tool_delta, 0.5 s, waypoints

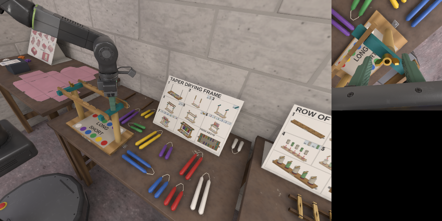R -196 399 544, -2 100 1, 26 2 -96, 52. Base. Camera 649, 5 61 79, 100 -8 0

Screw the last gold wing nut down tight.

R521532492500500499500 B500501500
